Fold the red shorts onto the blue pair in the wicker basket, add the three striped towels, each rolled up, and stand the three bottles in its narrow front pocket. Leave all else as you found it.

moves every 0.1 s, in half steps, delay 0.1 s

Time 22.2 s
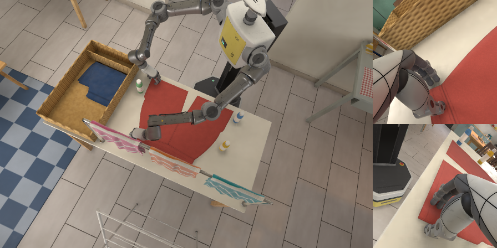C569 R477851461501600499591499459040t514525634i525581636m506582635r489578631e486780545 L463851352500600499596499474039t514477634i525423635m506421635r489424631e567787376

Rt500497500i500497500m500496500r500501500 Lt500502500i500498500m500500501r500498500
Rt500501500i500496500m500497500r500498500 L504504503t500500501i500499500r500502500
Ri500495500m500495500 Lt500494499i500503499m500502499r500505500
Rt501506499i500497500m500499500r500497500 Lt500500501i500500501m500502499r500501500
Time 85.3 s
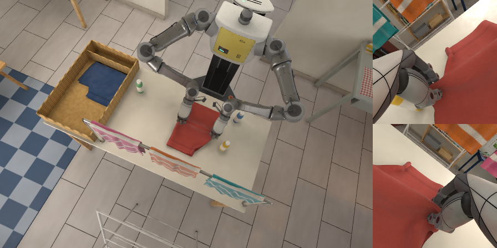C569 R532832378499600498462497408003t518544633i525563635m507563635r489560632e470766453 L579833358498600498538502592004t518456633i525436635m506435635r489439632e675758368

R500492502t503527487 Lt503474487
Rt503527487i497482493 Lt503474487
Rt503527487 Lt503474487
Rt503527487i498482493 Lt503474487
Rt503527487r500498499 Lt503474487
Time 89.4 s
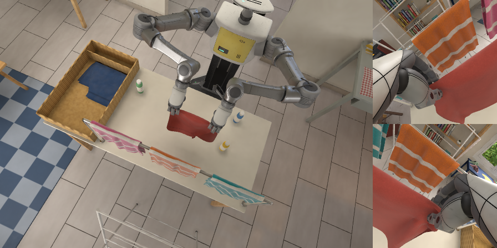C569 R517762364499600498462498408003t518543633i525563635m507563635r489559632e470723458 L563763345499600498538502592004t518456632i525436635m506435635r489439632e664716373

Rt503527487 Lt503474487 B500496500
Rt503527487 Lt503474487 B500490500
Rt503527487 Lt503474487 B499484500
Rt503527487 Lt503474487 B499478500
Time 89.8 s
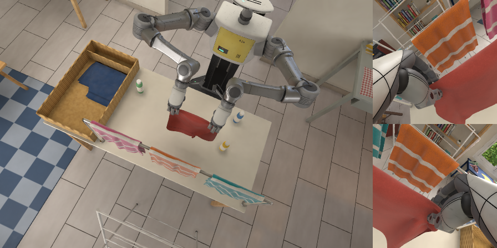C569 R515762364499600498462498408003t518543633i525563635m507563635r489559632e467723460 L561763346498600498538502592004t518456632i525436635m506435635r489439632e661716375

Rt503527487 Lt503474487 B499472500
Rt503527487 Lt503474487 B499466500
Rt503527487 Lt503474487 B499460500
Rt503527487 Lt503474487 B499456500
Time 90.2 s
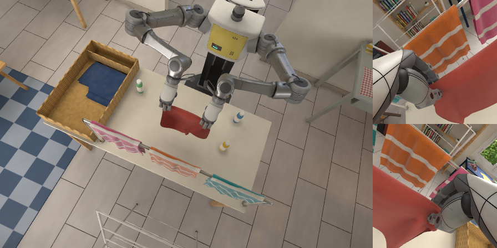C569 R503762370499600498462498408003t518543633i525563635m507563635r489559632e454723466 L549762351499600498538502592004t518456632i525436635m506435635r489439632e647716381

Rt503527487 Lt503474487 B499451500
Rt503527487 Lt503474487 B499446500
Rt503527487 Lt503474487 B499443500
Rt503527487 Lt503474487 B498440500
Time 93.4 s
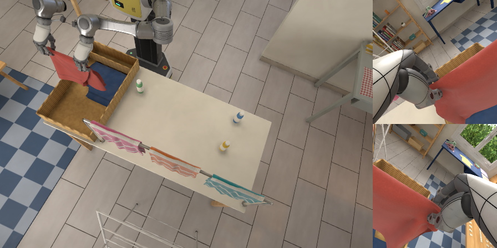C569 R348762439499600498462498408003t518544633i525563635m507563636r489559632e301723534 L394762420499600498538502592004t518456632i525436635m506435635r489439632e495716449

Rt503528487m499489495 Lt503474487
Rt503528487r500498499 Lt503474487
Rt503528486r500497499 Lt503474487
Rt503528486 Lt503474487
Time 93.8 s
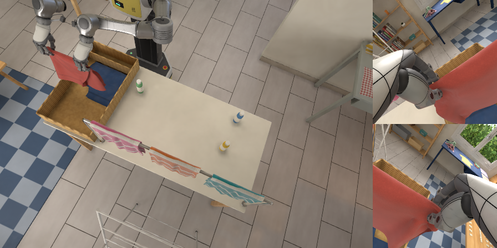C569 R347762439499600498462498408003t517544633i525563635m507563636r489559632e301723534 L393762421499600498538502592004t518456632i525436635m506435635r489439632e495716449

Rt503528486 Lt503474487
Rt503528486 Lt503474487
Rt503528486 Lt503474487
Rt503528486 L502498502t503474487
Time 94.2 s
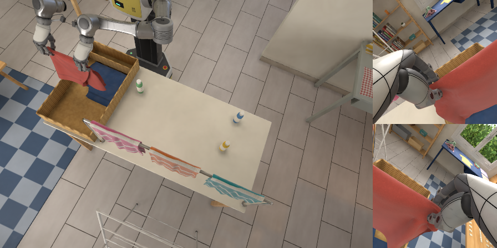C569 R347762439499600498462498408003t517544633i525563635m507563636r489559632e301723534 L394762421499600498538502592004t518456632i525436635m506435635r489439632e495716449

Rt503528486 Lt503474487
Rt503528486 Lt503474487
Rt503528486 Lt503474487
Rt503528486 Lt503474487
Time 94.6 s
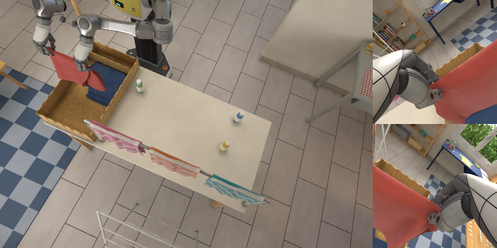C569 R347762439499600498462498408003t518544633i525563635m507563636r489559632e301723534 L394762421499600498538502592004t518456632i525436635m506435635r489439632e495716449

Rt503528486 Lt503474487
Rt503528486 Lt503474487
Rt503528486 Lt503474487
R502498500t503528486 L502498500t503474487
R499502490t503528486 L499502490t503474487
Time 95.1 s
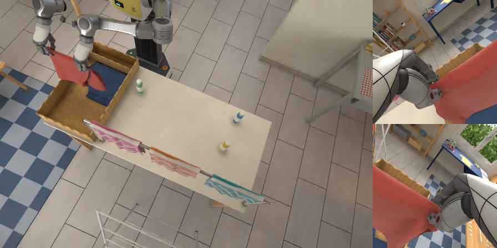C569 R347762439499600498462498408003t518544633i525563635m507563636r489559632e301723534 L394763420499600498538502592004t518456632i525436635m506435635r489439632e495716449

R495508477t503528486 L497508477t503474487
R493518463t503528486 L493516463t503474487
R491524452t503528486 L491524450t503474487
R493528452t503528486 L493528451t503474487
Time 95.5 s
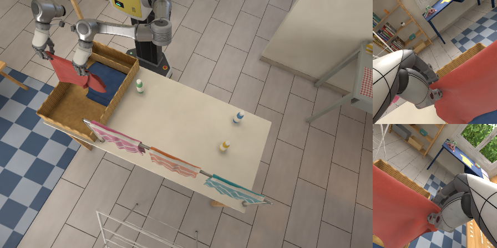C569 R346766431499600498462498408003t518544633i525563635m507563636r489559632e304726529 L392766412499600499538502592004t518456632i525436635m506435635r489439632e492720447

R494528459t503528486 L496528457t503474487
R495528467t503528486 L497530467496500501500t503474487
R496528471496500501500t503528486 L498530471t503474487
R497530477t503528486 L497530477t503474487e487520494
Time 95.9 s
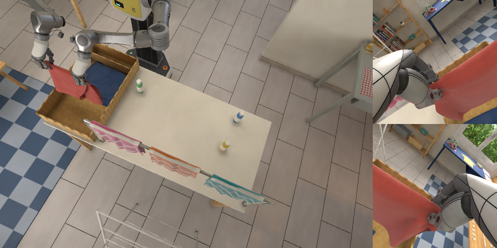C569 R344773422499600498462497408003t518544633i525563635m507563636r489559632e306731524 L390774403499600497539503592004t518456632i525436635m506435635r489439632e490725446

R500534484t503528486 L499532482t503474487
R499534490t503528486 L500534488t503474487
R501534494t503528486e503518492 L501536494t503474487
R502538502t503528486 L502538502t503474487
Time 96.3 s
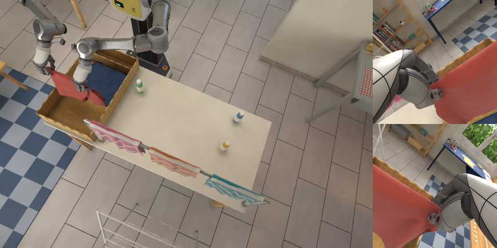C569 R344782419499600497462497408003t518544633i525563635m507563636r489559632e307735522 L390782400499600497538503592004t518456632i525436635m506435635r489439632e489730444

R505540511t503528486i497481492 L505540511t503474487
R506540515t503528486 L508542515t503474487
R507544519t503528486 L509544520t503474487
R509542521t503528486 L509542521t503474487e503522496
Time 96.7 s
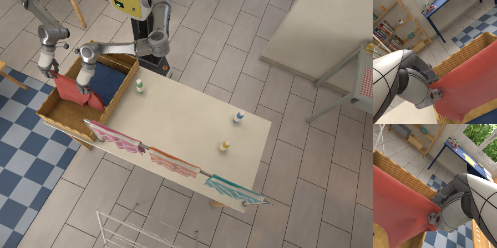C569 R345791422498600497462496408003t517544633i526563635m507563636r489559632e305741522 L391792402499600497538503592004t518456632i525436635m506435635r489439632e491735443

R509540521t503528486 L509538521t503474487e505520497
R510536526t503528486 L511536524t503474487e507524497
R512536528t503528486 L512536528t503474487e502520498
R512532530t503528486 L512534530t503474487
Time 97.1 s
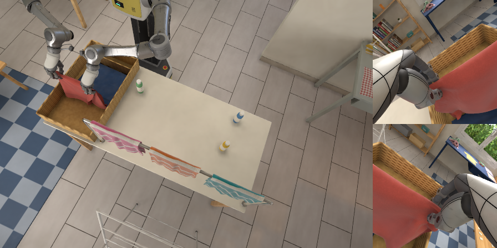C569 R347800427498600497462496408003t517544633i526563635m507563636r489559632e303746524 L393800407499600497538504592004t518456632i525436635m506435635r489439632e493739443

R512530532t503528486 L514532532t503474487
R513530534t503528486 L515532535t503474487
R515530535t503528486e493518507 L515530535t503474487
R517530537t503528486e493512507 L515530536t503474487
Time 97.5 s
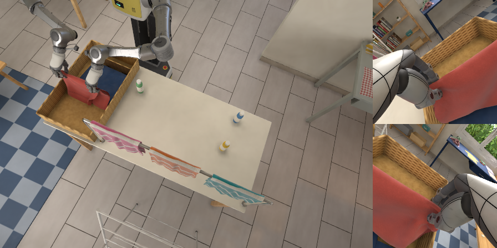C569 R350808433498600496462496408003t517544633i526563635m507563636r489559632e301750527 L396808414498600497538504592004t518456632i525436635m506435635r489439632e496743443

R517530537t503528486 L515528536t503474487
R515530538t503528486 L517530539t503474487
R515528536t503528486 L515528538t503474487
R515528536t503528486 L515528536t503474487
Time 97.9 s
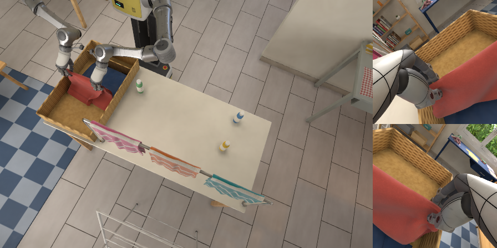C569 R353815441498600496462496408003t517544633i526563635m507563636r489559632e299754529 L399814422498600497538504592004t518456632i525436635m506435635r489439632e499748443

R515528536t503528486 L515530535t503474487
R515530536t503528486 L515530536t503474487e502520498
R513532536t503528486 L513530536t503474487e498518498
R513530534t503528486 L513530534t503474487e500522500
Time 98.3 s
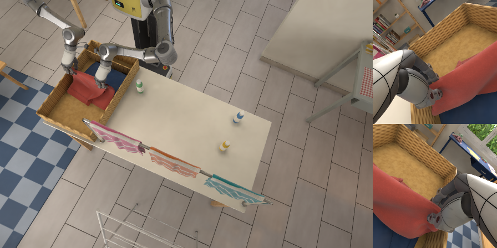C569 R356821449498600496462496408003t517544633i526563635m507563636r489559632e298759531 L402821430498600496538504592004t518456632i525436635m506435635r489439632e500752443

R515530535t503528486 L515532536500500500500t503474487e502526500
R515528535t503528486 L515530535t503474487
R515530536500500500500t503528486e499522508 L515528535t503474487
R515526536498500500500t503528486e501522508 L515526536t503474487
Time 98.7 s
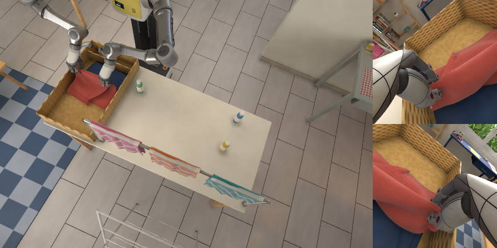C569 R359828456498600496461496408003t517544633i526563635m507563636r489559632e298764533 L405828437498600496538504592004t518456632i525436635m506435635r489439632e501757443

R517528539t503528486e501522506 L515528538498500500500t503474487
R515528538t503528486e501526506 L517530539t503474487
R515524536t503528486e501528508 L515524536t503474487
R517524539t503528486e501522506 L517524539t503474487
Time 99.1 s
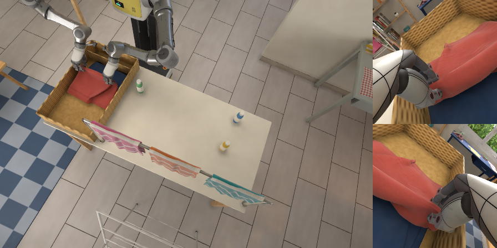C569 R362835464499600496461495408003t517544633i526563635m507563636r489559632e297770536 L409835445498600495538505592004t518456632i525436635m506435635r489439632e502763444

R516520541t503528486 L516522541t503474487
R516518541t503528486 L516520543t503474487
R518520541t503528486 L516518541t503474487
R515514535t503528486 L515514535t503474487
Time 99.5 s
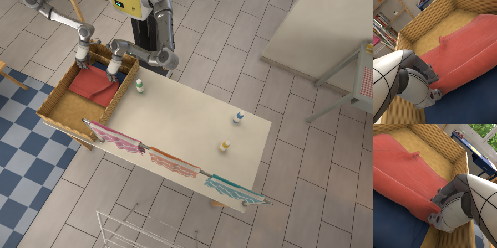C569 R366839473499600495462495408003t517544633i526563635m507563636r489559632e298775537 L412839454498600495538505592004t518456632i525436635m506435635r489439632e502769445

R510508526t503528486 L510510526t503474487
R506504515t503528486 L506504515t503474487
Rt503528486 Lt503474487
R502500502t503528486 Lt503474487
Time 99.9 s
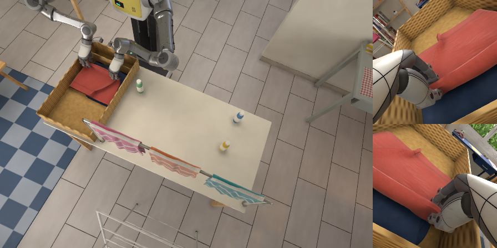C569 R367841476499600496462495408003t517544633i526563635m507563636r489559632e298777538 L414841457498600495538505592004t518456632i525436635m506435635r489439632e502772445

Rt503528486 Lt503474487
Rt503528486 L502498502t503474487
Rt503528486 Lt503474487
Rt503528486 Lt503474487
R503500505t503528486 L503500505t503474487
R503502507502498500500t503528486 L503502507502500500500t503474487
R503502508504498501500t503528486 L503502508504500499500t503474487
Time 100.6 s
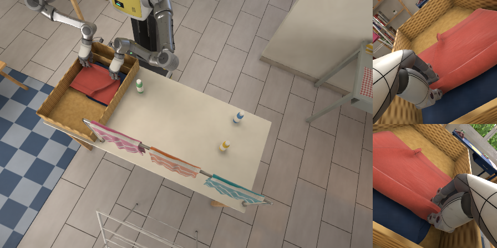C569 R368841477498600496462496408003t517543633i526563635m507563636r489559632e298778538 L414841458498600496538504592004t518456632i525436635m506435635r489439632e503772446

R503500507504500499500t503528486 L503500507t503474487
R503500505t503528486 L503500507502500498500t503474487
R503502507502500498500t503528487i496482493 L503500507504500499500t503474488
Rt502520492i497487495m499492497r500500499 Lt501482492i498513495m500507497r500500499
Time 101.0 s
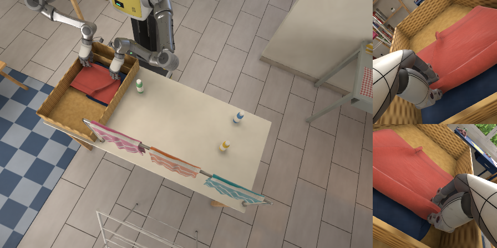C569 R368842478499600498462498407003t517543633i526563635m507563636r489559632e298778538 L414842459499600499538501592004t518456633i525436635m506435635r489439632e503772446

R502500502504500499500t500505498i498496498m499498498r500504500 L502498502502500498500t500496498i499505498m500503499r500497499
Rt499494501i499502500m499501500r500507500 L502498500504500499500t499507501i500499500m500500501r500495500
R500498500504500499500t499493501i499502500m500502500r500506500 L500500500504500499500t499507502
Rt499494501i500502500m500501500r500504500 Lt499506502i500499501
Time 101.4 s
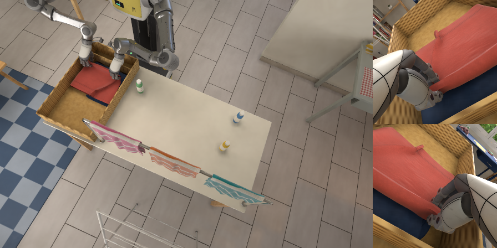C569 R368842478500600501462501407011t516537634i525564635m506565636r489565632e298777538 L414842459500600501538499592012t516463634i525435635m506435636r489435632e503771445

R500498500502500498500t499496500 L500498500502500498500t499505501i500498501m500498500r500498500
R500498500502500498500t499494500i500504500m500504500r500504500 L500498500504500499500t499507500i500495500m500495499r500495500
R500498500504500499500t500497500i500501500m500501500r500501500 L500498500504500499500t500500499i500500499m500499500r500499500
R500496498t500497500i500504500m500504500r500503500 L502496500t500500499i500498500m500498500r500497500
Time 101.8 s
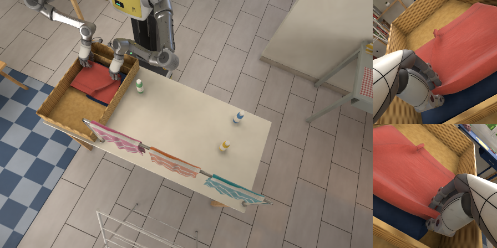C569 R368842478501600504462504408020t515531635i525567635m506568636r489568632e298776538 L414842459501600504538496592021t515469635i525432635m506432635r489431632e503770445

R500496498502500500500t499496500i500506500m500506500r500506500e501488492 L502496500502500498500t500502499i500495500m500495500r500495500
R500496500502500498500 L500496500504500499500t499505500i500494501m500494500r500494500
R500496502502500498500t500498500i500504500m500504500 Li500495500e498488498
Li500498500m500498500
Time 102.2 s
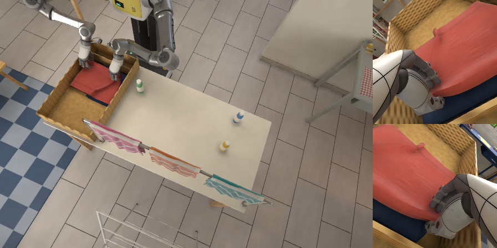C569 R368841477502600506462506408030t515527635i525573635m506573636r489574632e297774537 L414841458502600506538493592029t515472634i525427636m506427636r489426632e503768445

R502498502502500500500
hold
hold
hold
R502494502502500498500 L502492502504500499500
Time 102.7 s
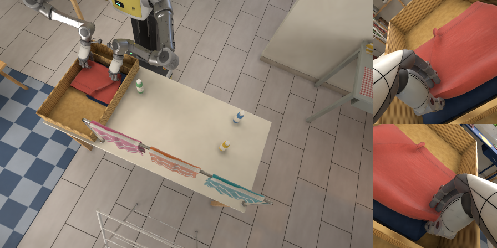C569 R368841477502600507462507408030t515527635i525574635m506574635r489574632e298774537 L414841458502600506538494592031t515473634i525426635m506426635r489426632e503768445

R502488502505500497500 L502486502507500497500
R501480504509500495500 L502480502511500495500
R501476504513500496500 L501476504513500494500
R501472504513500494500 L501472506513500494500
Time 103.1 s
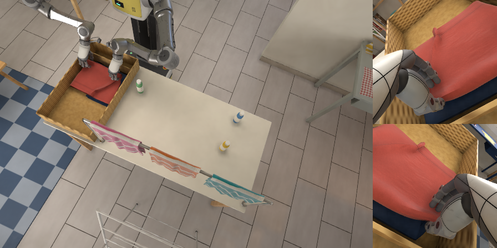C569 R368838478505599512462513408030t515527635i525574635m506574635r489574632e297770536 L415838459505599512538487592031t515473634i525426635m506426635r489426632e503763444

R503470507513500494500 L501472506513500494500
R503470508513500496500 L503470507511500495500
R505470509510500497500 L505470509510500497500
R505466509508500497500 L505466509508500497500
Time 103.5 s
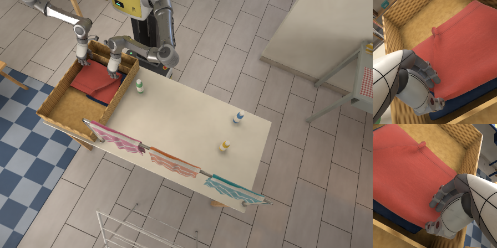C569 R369832480509597521463523410030t515528635i525574635m506574635r489574632e296763535 L415832460509597521537477590031t515473634i525426635m506426635r489426632e503757444

R503462507507500497500 L503462507507500497500e496464497
R501454504500500500500 L501454504502500498500e500460498
R500446500496500501500 L500446500496500501500e502458500
R498436498493500503500 L498436498493500503500e502456502
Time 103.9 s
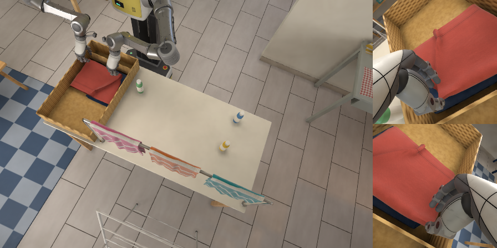C569 R369824481510597523463525410030t515528635i525574635m506574635r489574632e296756536 L415823461510596524537474589031t515473634i525426635m506426635r489426632e504749444

R499428496493500503500 L497426493492500503500
R497420492493500503500e500440502 L497420492492500501500
R495414489493500503500 L495416489494502501500
R495424489495500503500 L495426489496500501500
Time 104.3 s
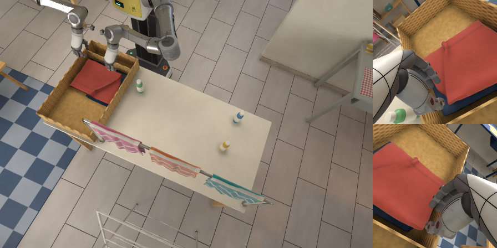C569 R368807478508598518463519409030t515528635i525574635m506574635r489574632e295744537 L415807459508598519537480591031t515473634i525426635m506426635r489426632e505737445

R497444492498500502500 L497444492496500501500
R499470496 L499470496
hold
L500498502
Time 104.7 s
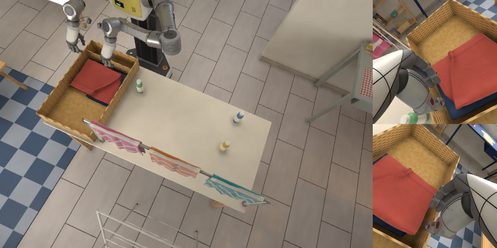C569 R368797477507598516462518409030t515528635i525574635m506574635r489574632e296739537 L414797457507598516538482591031t515473634i525426635m506426635r489426632e506732446

hold
hold
R502498502 B500503500
B500509500
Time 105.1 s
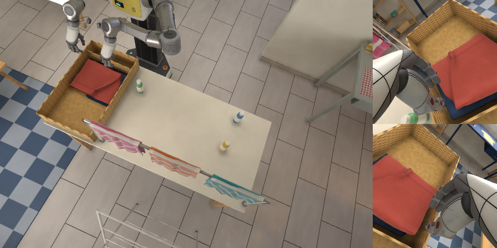C569 R368797477507598516462518409030t515528635i525574635m506574635r489574632e296739537 L414797457507598516538482591031t515473634i525426635m506426635r489426632e506732446

B501516500
B501523500
R508498499500500502500 B501529500
R506498501 B501534500
